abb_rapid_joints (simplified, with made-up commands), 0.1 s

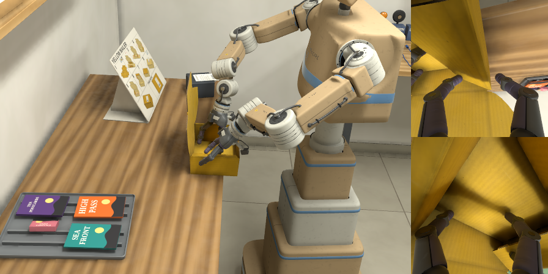R joints 68 8 -94 76 -59 -29 25, 433 -50 19, 27 18 -95, -55 83 0, 98, tips 0 -58 147, 0 57 147. L joints 59 24 -91 101 -37 -60 25, 459 93 65, 64 -18 -75, 28 96 0, 62, tips 0 38 146, 0 -41 147. Torso joints 557. Base. Camera 596 1700 1048, -7 -87 -49, -100 7 3
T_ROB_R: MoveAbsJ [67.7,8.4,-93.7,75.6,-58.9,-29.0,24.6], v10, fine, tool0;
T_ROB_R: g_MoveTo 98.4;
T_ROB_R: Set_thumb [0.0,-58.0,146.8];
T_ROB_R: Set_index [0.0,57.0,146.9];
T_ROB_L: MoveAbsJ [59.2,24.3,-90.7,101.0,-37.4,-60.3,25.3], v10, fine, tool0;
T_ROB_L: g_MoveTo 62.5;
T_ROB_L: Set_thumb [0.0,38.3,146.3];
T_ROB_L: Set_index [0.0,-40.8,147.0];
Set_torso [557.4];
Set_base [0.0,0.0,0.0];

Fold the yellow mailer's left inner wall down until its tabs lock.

T_ROB_R: MoveAbsJ [66.8,8.1,-94.6,73.8,-57.6,-28.5,22.9], v80, fine, tool0;
T_ROB_R: g_MoveTo 83.2;
T_ROB_R: Set_thumb [0.0,-59.1,146.8];
T_ROB_R: Set_index [0.0,49.7,148.7];
T_ROB_L: MoveAbsJ [59.1,24.2,-90.3,101.2,-38.3,-60.7,25.7], v20, fine, tool0;
T_ROB_L: g_MoveTo 52.4;
T_ROB_L: Set_thumb [0.0,33.3,146.3];
T_ROB_L: Set_index [0.0,-36.0,147.0];
